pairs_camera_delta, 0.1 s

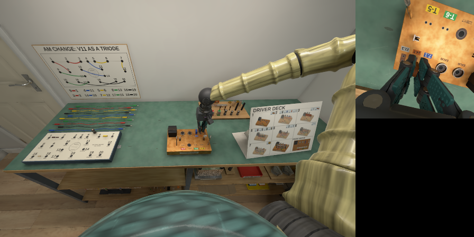R 145 57 767, 0 71 71, -100 2 -1, 9. Base. Camera 680, 0 -71 -71

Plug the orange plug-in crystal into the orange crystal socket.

position x=+1 y=+5 z=+6 rotation rx=+0.0 ry=-0.2 rz=-0.2 grip=-9 | base forward=+0 left=+0 turn_left=+0.0
